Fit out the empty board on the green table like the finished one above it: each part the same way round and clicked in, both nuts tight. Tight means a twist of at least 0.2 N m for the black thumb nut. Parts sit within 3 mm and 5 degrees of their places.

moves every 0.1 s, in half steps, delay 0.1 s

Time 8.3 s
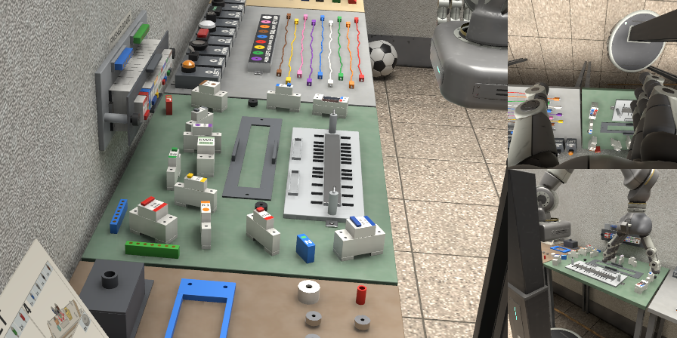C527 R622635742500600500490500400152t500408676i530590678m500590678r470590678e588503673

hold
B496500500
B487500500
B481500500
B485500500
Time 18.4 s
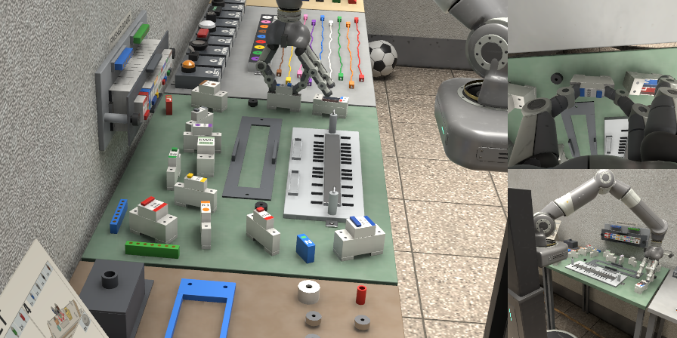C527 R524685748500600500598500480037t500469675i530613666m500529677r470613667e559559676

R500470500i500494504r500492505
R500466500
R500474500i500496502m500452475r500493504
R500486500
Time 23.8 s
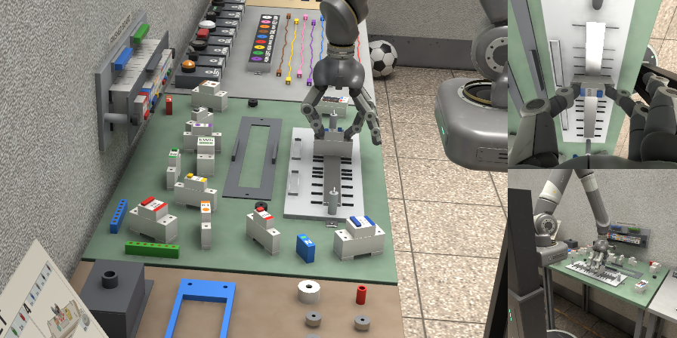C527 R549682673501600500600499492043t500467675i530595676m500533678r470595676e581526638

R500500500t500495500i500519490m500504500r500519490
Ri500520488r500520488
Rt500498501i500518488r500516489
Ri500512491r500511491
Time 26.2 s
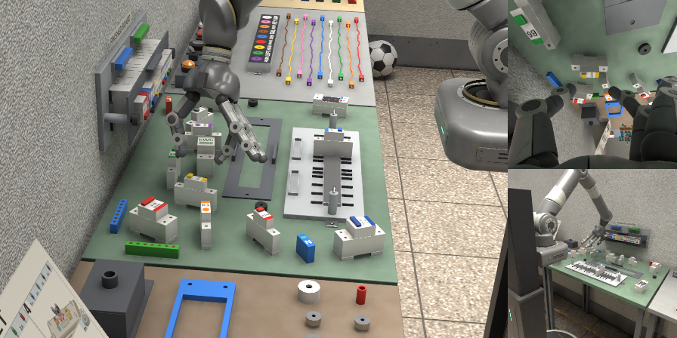C527 R476672617487590460594499466058t500458676i530619662m500540678r470622660e555542629

R496516498i500503497
hold
hold
hold
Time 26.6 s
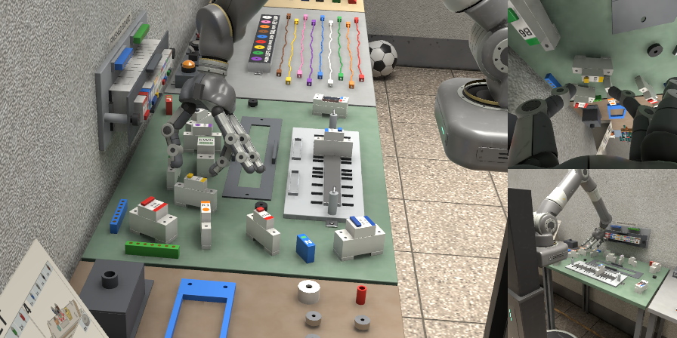C527 R474677616485590459594500466058t500458676i530624658m500540678r470622660e552544629

R502518502
R502536502500502500500
R500538500
R500528500t500504500m500496500r500503497
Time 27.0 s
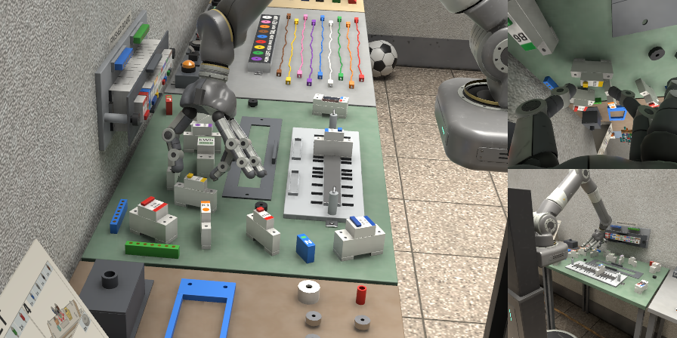C527 R475681616485590459594500466058t500458676i530624657m500540678r470622660e551546630

R502516500t500505500
R500508500m500495500
Rt500504499i500499501m500494499r500503497
Rt500514497i500494505m500479495r500500499
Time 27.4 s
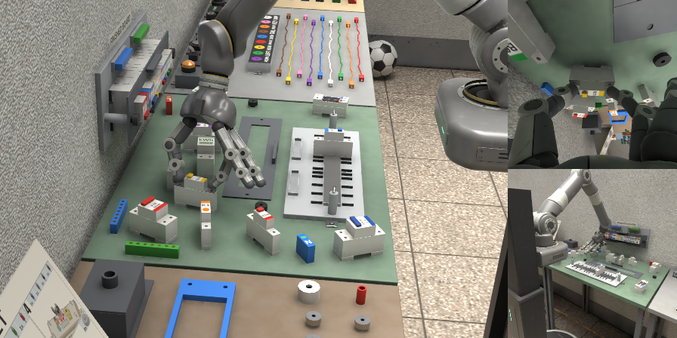C527 R475685616485590459594500465051t500462676i530624657m500536678r470621660e548548631

Rt500504499i500499500m500495499r500504497
Rt500513497i500496503m500484496r500502498
Rt500524492i500494505m500467487r500499500
Rt500532488i500493505m500456479r500495504
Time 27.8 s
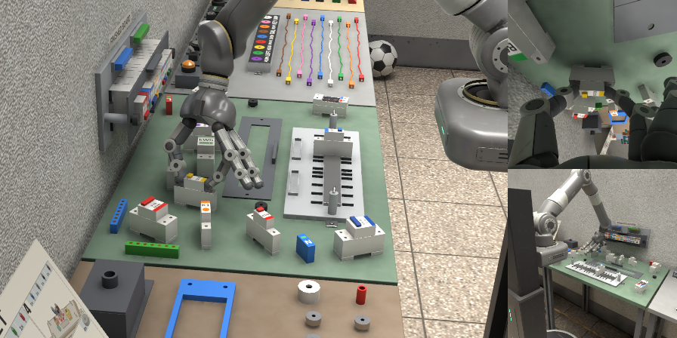C527 R474685616485590459594500465040t500466675i530621659m500529677r470620662e548548631

R502498500i500492506r500494504
R502490500t500532488i500492505m500455478r500496503
R500482500i500492505r500498502
R500472500i500492505
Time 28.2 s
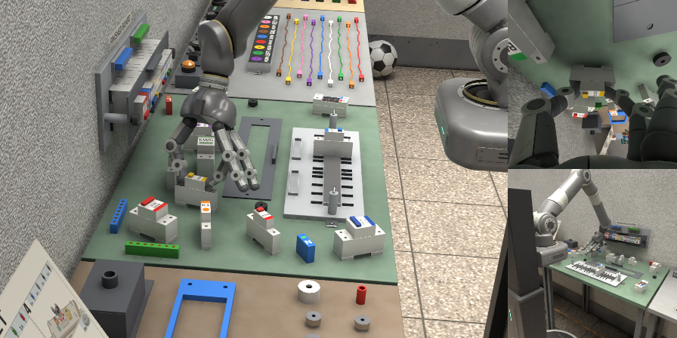C527 R475684616485590459594500465037t500469675i530612667m500529676r470609670e549548630

R500466502i500492505m500454478r500499500
R500472502i500492504r500498501
R500486500i500492504r500496503
R500494500i500493504r500494503
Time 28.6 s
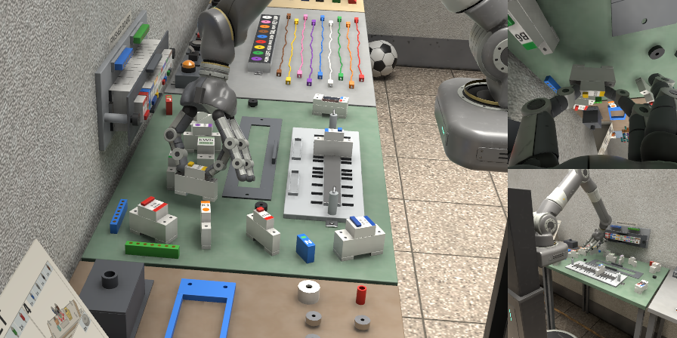C527 R475678616485590459594500465037t500469675i530602672m500529677r470607670e552545629

Rr500497502
hold
Rr500498501
R502500500500498500500i500499500r500499500
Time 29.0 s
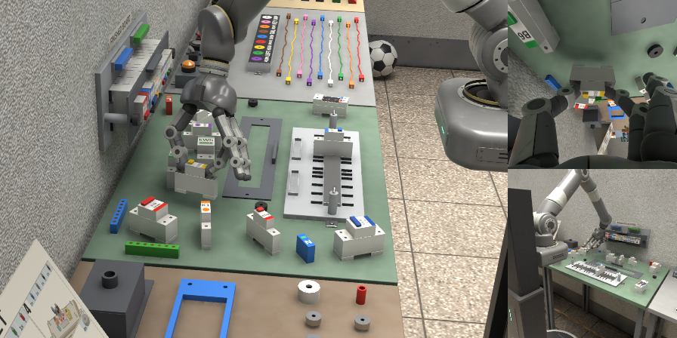C527 R475677616485590459594500465037t500469675i530595676m500529677r470604673e552544629

R512496507500488500500
R525494513500476500500r500499500
R539492520500458500500r500497502
R551490525500442500500r500496502
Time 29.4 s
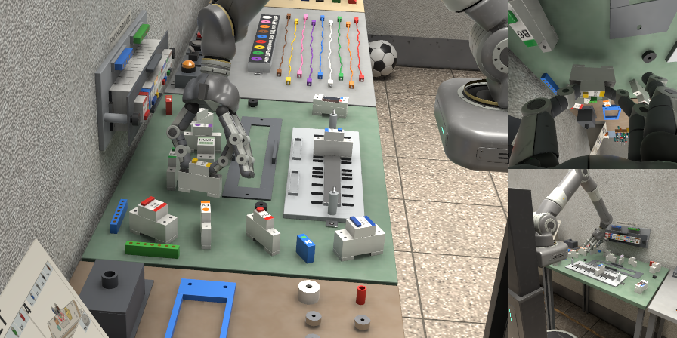C527 R479677618491590457598500479037t500469675i530594676m500529677r470601673e553544632

R551490527500434500500e499506530
R549490524500430498500e495510526
R547492522500428498500
R545492520500428498500m500454477r500498500
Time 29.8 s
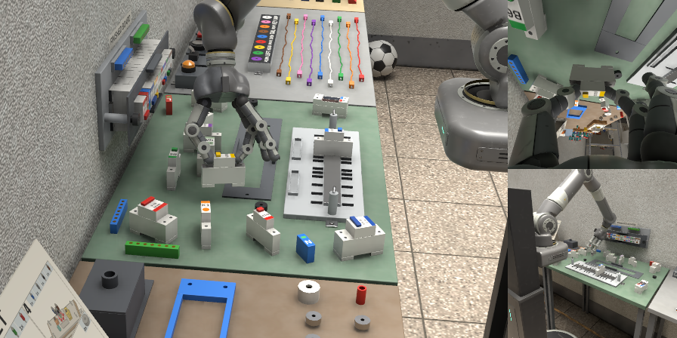C527 R491675624513590458596500529037t500469675i530594676m500529677r470598675e552545637

R543492518500428498500
R543492518500428498500r500497501
R541492516500428498500
R541492516500428500500
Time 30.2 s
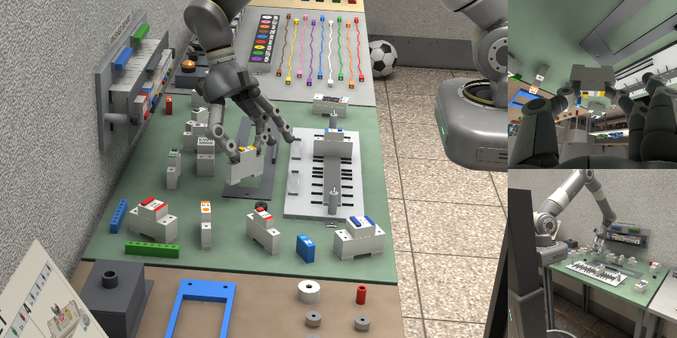C527 R501673628533590471566500575037t500469675i530594676m500529677r470595676e552546637

R541492514500428500500
R541492514502430498500
R541492514502430498500
R541492514502428498500e521478485
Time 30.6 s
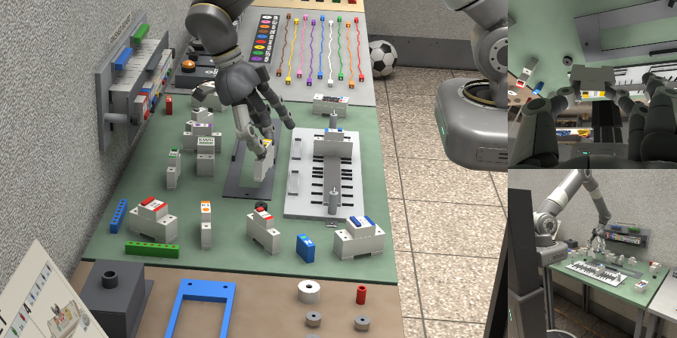C527 R509672632542590490524500597037t500469675i530594676m500529677r470594676e554543634

R543492514502428500500
R545494516500428500500
R545494514500430498500
R545492514502430498500
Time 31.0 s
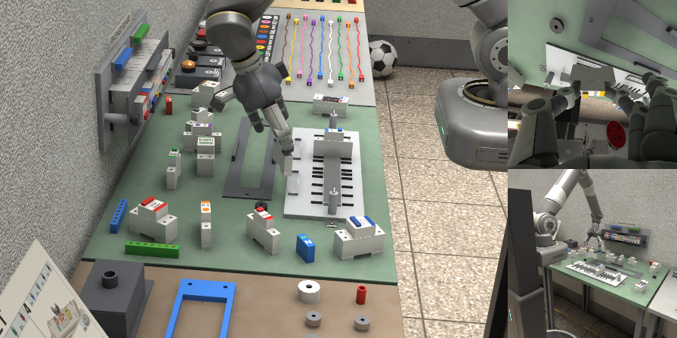C527 R519670636541590514469499595037t500469675i530594676m500529677r470594676e560537630

R549494516502430500500
R551496519500430500500
R553498521500430500500
R557502521502432500500
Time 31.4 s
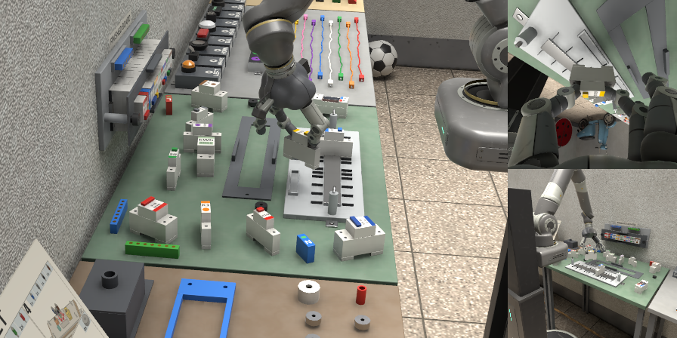C527 R529669640527590534423499564037t500469675i530594676m500529677r470594676e571530626

R565510525502432500500
R565520527502438500500
R551530521500460500500
R529534511500480498500
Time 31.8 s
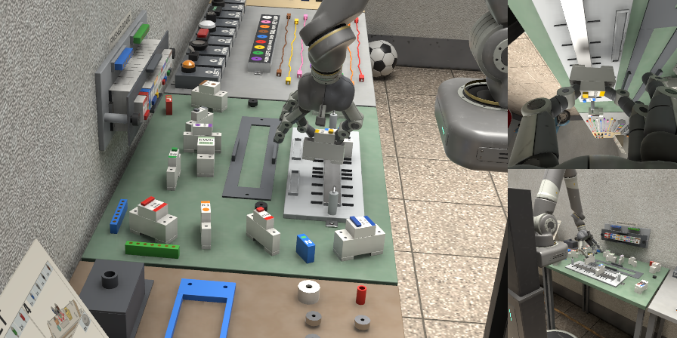C527 R544673646505590544401498514037t500469675i530594676m500529677r470594676e585523624

R512528507
R504518502500500500500
hold
hold
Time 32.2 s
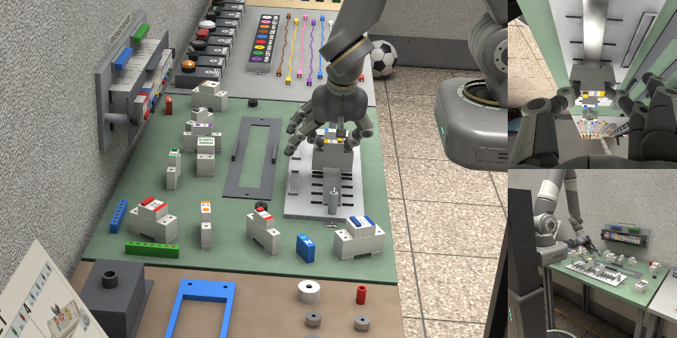C527 R546678647503590544400499508037t500469675i530594676m500529677r470594676e581524624

hold
R500504500
R502510500
R502510500
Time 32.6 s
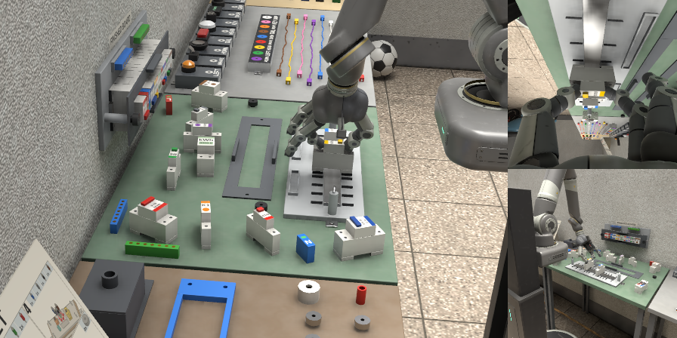C527 R547679647503590544400499509037t500469675i530594676m500529677r470594676e580525624

R502510500
R500514500
R500520502
R500526504
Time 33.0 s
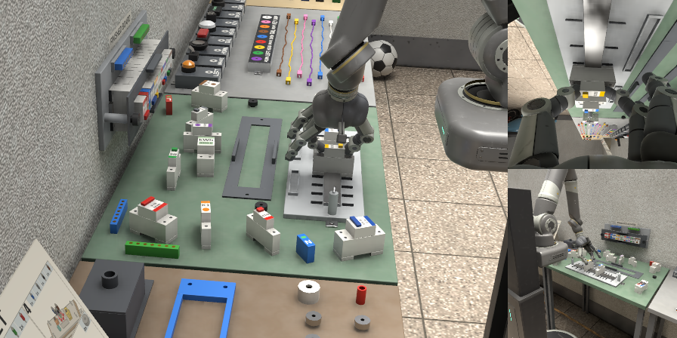C527 R547681647503590544400499509037t500469675i530594676m500529676r470594676e578526623

R500530506e466520506
R500526504e474516507
hold
hold
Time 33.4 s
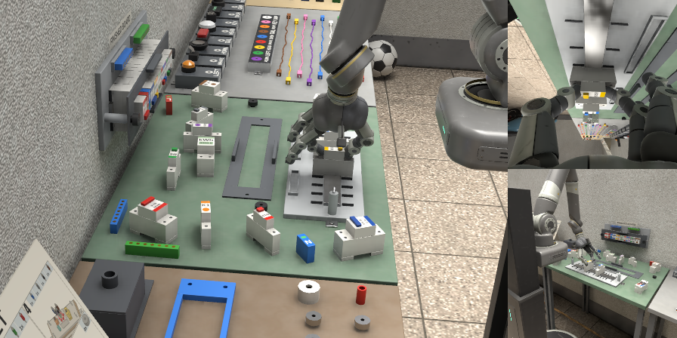C527 R547683647503590544400499509036t500470674i530594676m500530676r470594676e575527624

Rm500454479
R498522504
R498508502
R498496500
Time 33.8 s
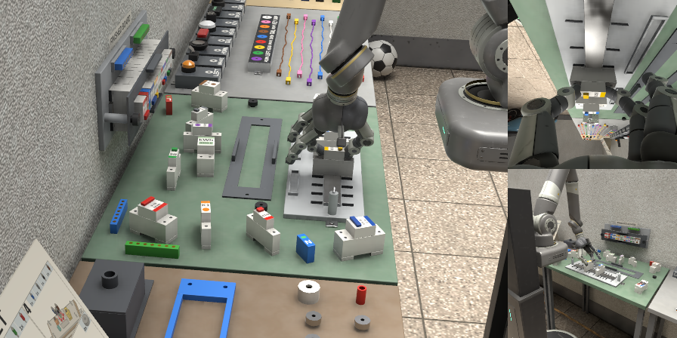C527 R547682647503590544400499509037t500470674i530594676m500530676r470594676e576527624

R498494498
hold
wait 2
Rt500524492m500464486
Rt500508498m500487497
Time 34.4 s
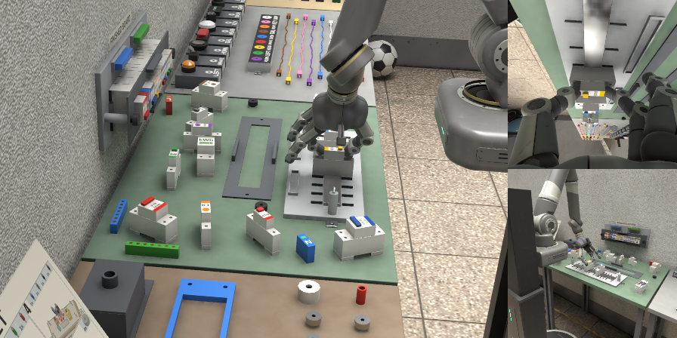C527 R547682647503590544400499509037t500469675i530594676m500529677r470594676e577527624

Rt500499500m500501500
Rt500498500m500502500
Rt500498499m500503499
Rt500497500m500503500
hold
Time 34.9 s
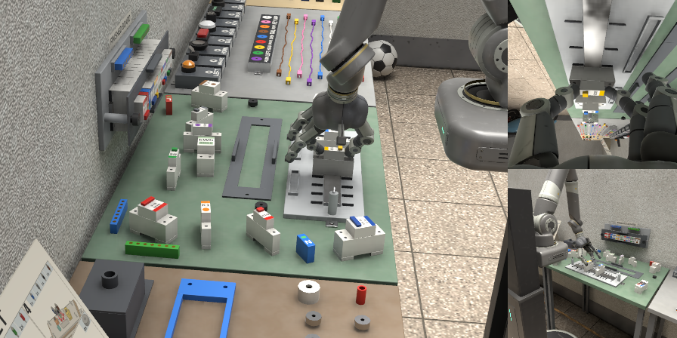C527 R547682647503590544400499509043t500466675i530594676m500532677r470594676e577526624

Rt500498500
Rt500498500i500514493m500502500r500514493
Rt500498500i500520489r500517491
R500498502t500498501i500520488m500502501r500517490
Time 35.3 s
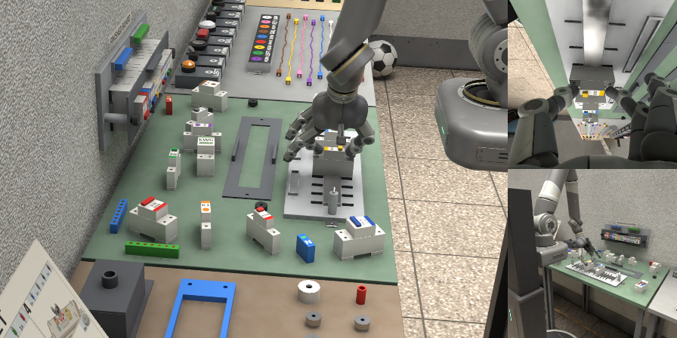C527 R547682647503590544400499509049t500463675i530606671m500535677r470605671e577526624

R500482500i500516489m500502501r500516489
R496466496500502500500t500495501i500511491m500504501r500514490
R479456481498508500500t500496500i500507494m500504500r500510492
R454456460494518500500
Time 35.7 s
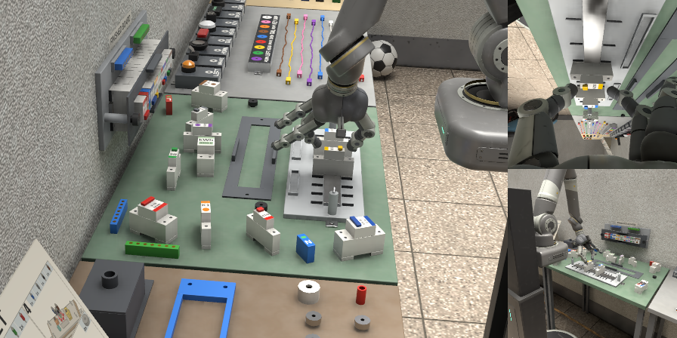C527 R546676646503590544401499510054t500460676i530621660m500538678r470622660e581524624

R431470441490532502500i500503497r500502498
R415486428486544503500
R410496423482552505500r500503497
R412498424482558507500i500503497
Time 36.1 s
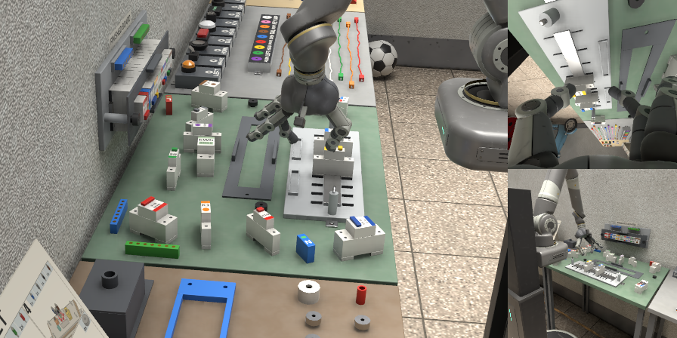C527 R530671632512593534407499537059t500458676i530619662m500540678r470622659e579525624

R414500424481562511500i500503497
R412500424483564515500i500503497
R412500424485564517500i500507494
R414500424485562517500
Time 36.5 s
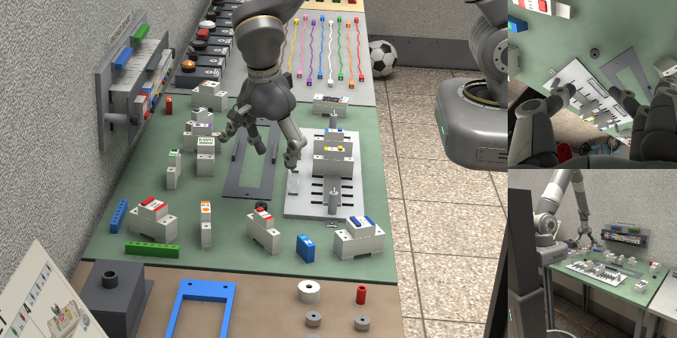C527 R511670614515598515435499576059t500458676i530617663m500540678r470622659e568532624

R416502424487560519500i500508493
R414502424491556520500i500503497
R416508426495550518500e465530472
R421518430495542516500
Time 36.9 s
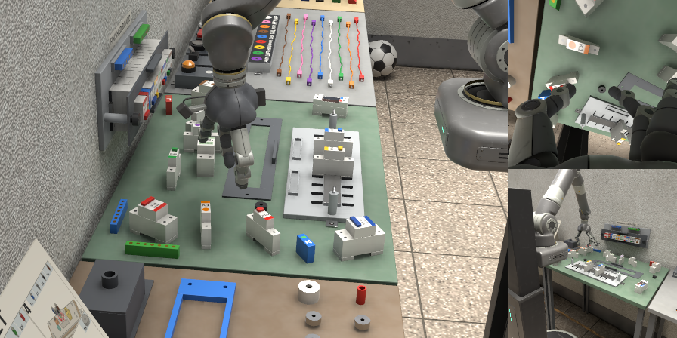C527 R491671597506600502474500597059t500458676i530625657m500540678r470622659e560537620

R444528449497526512500
R469530472500512506500
R487524489500504504500
R494516498
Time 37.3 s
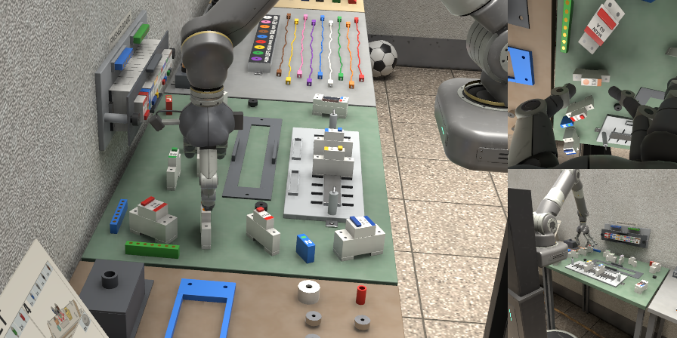C527 R481676587501600500492500600059t500458676i530625657m500540678r470622659e552544614

R500508500
hold
hold
R500500502
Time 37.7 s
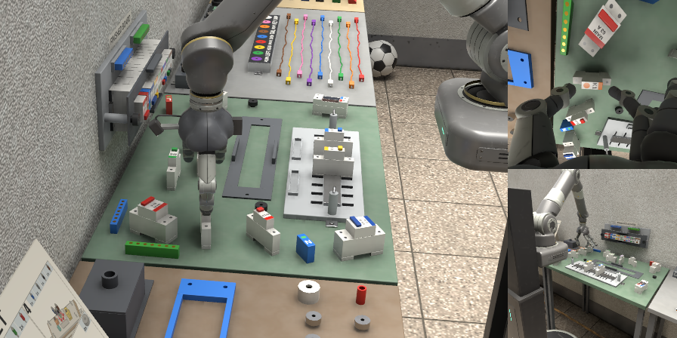C527 R480678587500600500492500600059t500458676i530625657m500540678r470622659e552546613

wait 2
R500514500
R502530500
R502532500
R500524500t500504500m500496500r500502498
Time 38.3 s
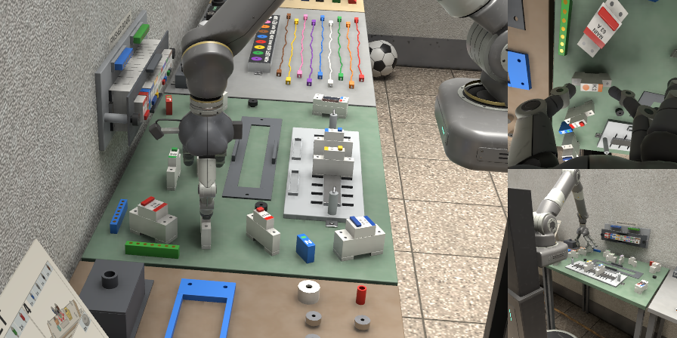C527 R481681587500600500492500600059t500458676i530625657m500540678r470622659e550547613

R500514500t500505500m500495500
Rt500505500m500495500
R500502500t500508499i500498502m500488498r500502498
Rt500503500i500500501m500497500r500503497
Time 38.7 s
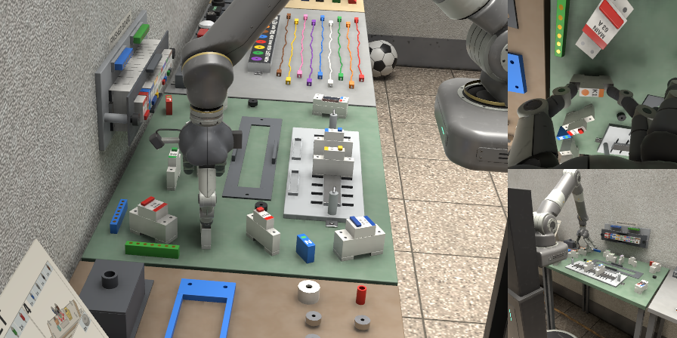C527 R480685587500600500492500600051t500461676i530625657m500536678r470621660e549549613

Rt500505500m500496500
Rt500502500
Rt500514496i500498502m500479494r500502498
Rt500525491i500495504m500462484r500498501
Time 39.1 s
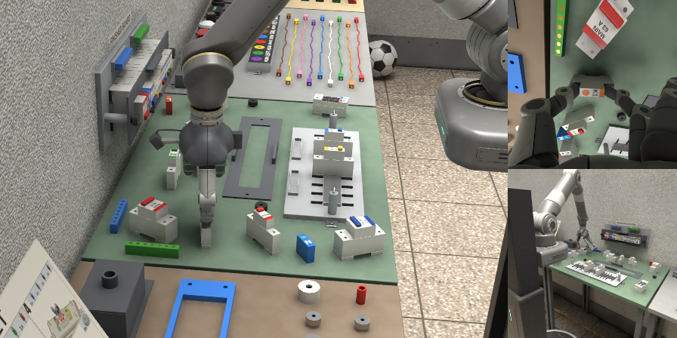C527 R481685587500600500492500600042t500466676i530624658m500531678r470620661e549549613

Rt500532487i500492507m500454477r500495504
R500498500i500492506r500494505
R500490500t500532487i500492506m500454476r500496503
R500480500i500492506r500497502
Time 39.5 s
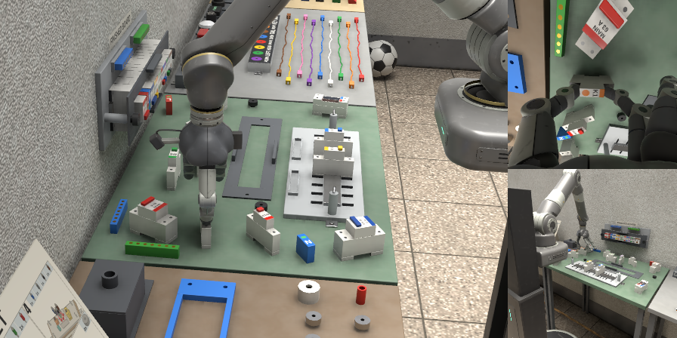C527 R481685587500600500492500600037t500468675i530616664m500528677r470613667e549549613

R500472500i500492505r500497502
R500466500
R500472500r500497502
R500484500i500495503
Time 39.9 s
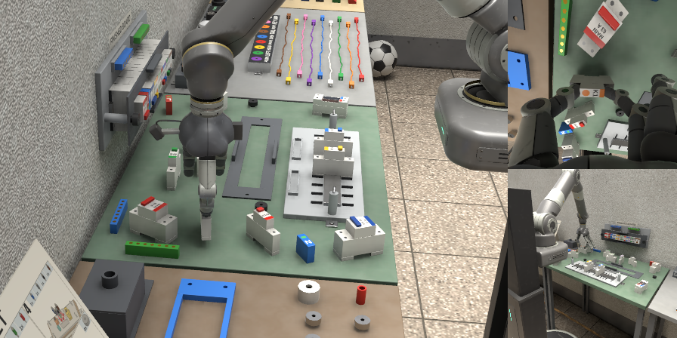C527 R481679587500600500492500600037t500468675i530606671m500528677r470609669e551546613

Ri500493504m500453476
hold
hold
R513492515500496500500
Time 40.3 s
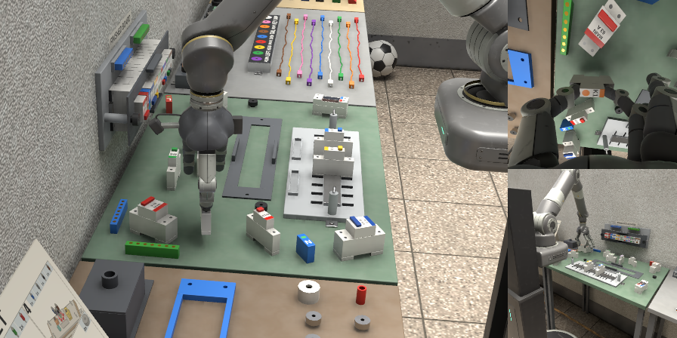C527 R480677587500600500492500600037t500468675i530600675m500528677r470607671e552545613

R530484532500488500500
R551472555500476500500
R566464573500466500500
R576460582500458500500
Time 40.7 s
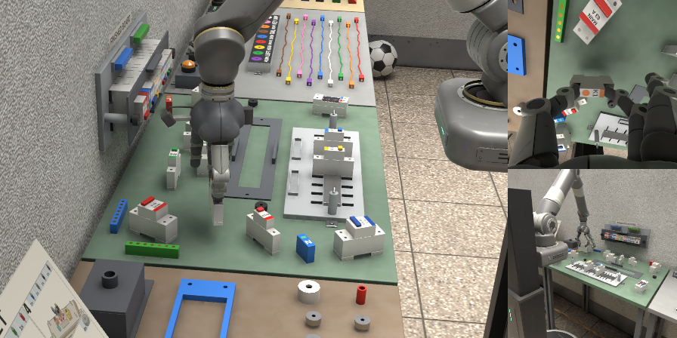C527 R487674594500600500482499598037t500468675i530599675m500528677r470607671e557540618

R580460584500452500500
R580460584500446498500
R580460584502444498500
R580460584502444498500
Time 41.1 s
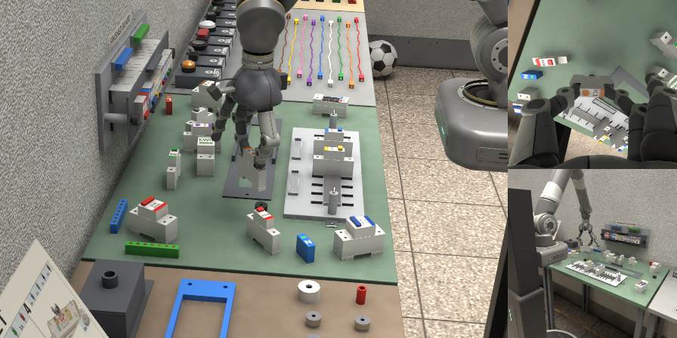C527 R506664614498600500443499582037t500468675i530599675m500528677r470607671e580525629

R580460584502444498500
R576462582500446498500
R574468580500446498500
R574474580502450498500
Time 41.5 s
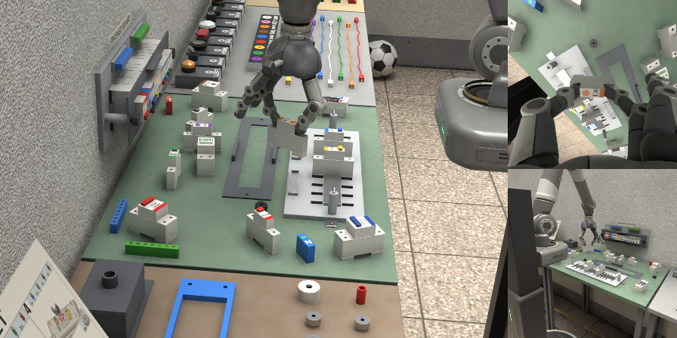C527 R524656633498600500414498550037t500468675i530599675m500528677r470607671e600519630

R576480580502452498500
R576498578500456498500
R574520576500464498500
R557554553502476498500
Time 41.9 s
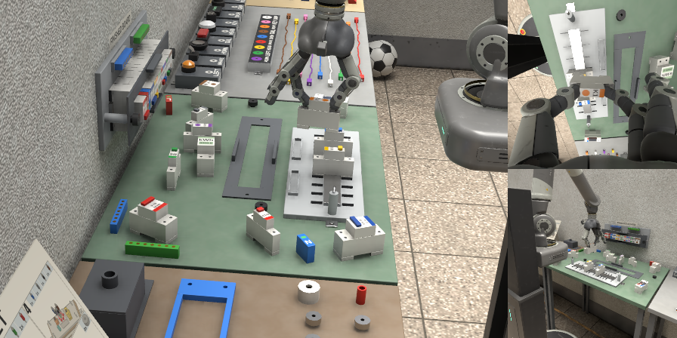C527 R541654650497600499402498517037t500468675i530599675m500528677r470607671e611517628

R531588522502488498500
R510596500
R500582492
R500554490e450518538
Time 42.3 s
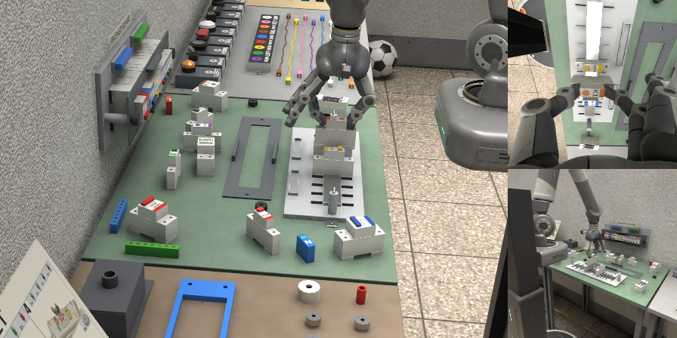C527 R547670655498600500400499509037t500468675i530599675m500528677r470607671e601519636

R500530494
R498514498
hold
hold
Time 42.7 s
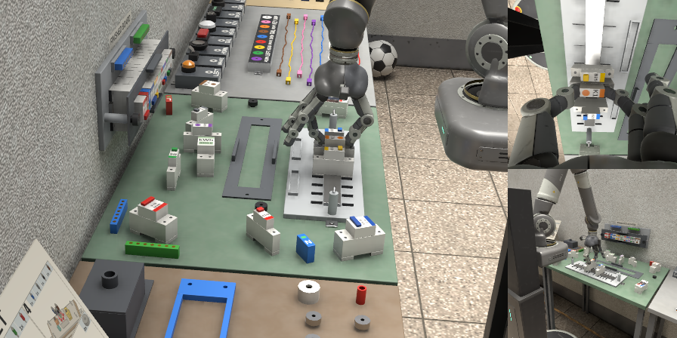C527 R547678654498600500400498509037t500468675i530599675m500528677r470607671e593522641

hold
hold
R500504496
R500510494
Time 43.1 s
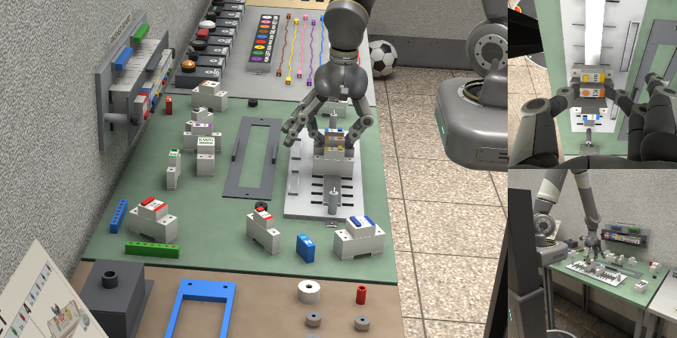C527 R547678654498600500400498509037t500468675i530599675m500528677r470607671e593522641

R500510496
R500510500
R500516500
R500522500
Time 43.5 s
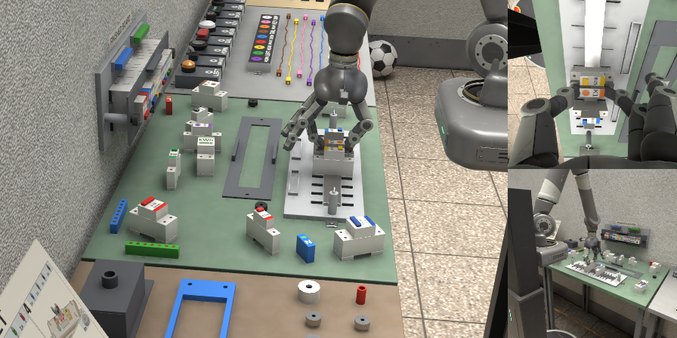C527 R547681653498600500400498509037t500469675i530599675m500528677r470607671e590523643

R500526500
R502530500
R500528500
R500528500
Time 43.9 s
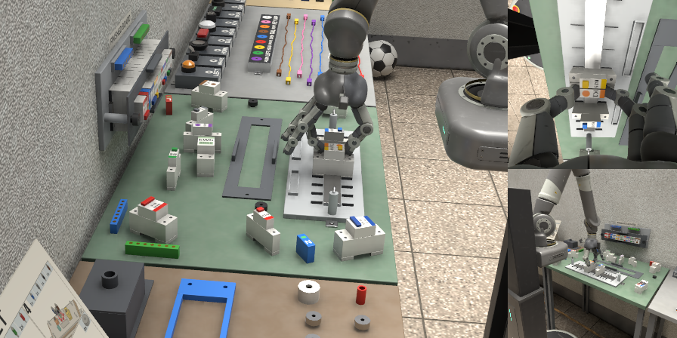C527 R547683653498600500400498509036t500469674i530599675m500529676r470607671e588524644

hold
hold
R500510500
R500496500
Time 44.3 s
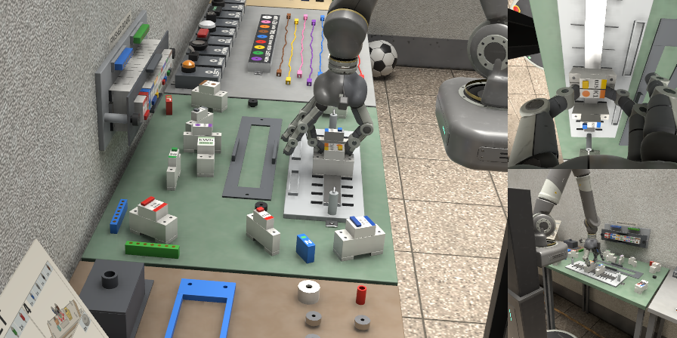C527 R547683653499600500400499509036t500469673i530599675m500529676r470607671e587524644

R502494500
hold
hold
Rt500524492i500499500m500463485
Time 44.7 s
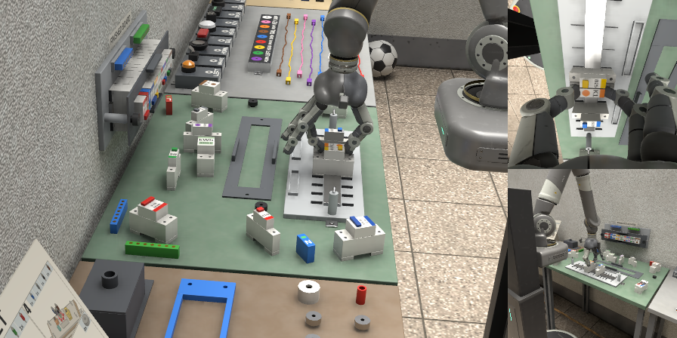C527 R547682653498600500400498509037t500469674i530599675m500529677r470607671e589523643

Rt500508498m500487497
Rt500499500i500501500m500501500
Rt500498500i500501500m500501500
Rt500497500m500502500
Rt500497500m500502500
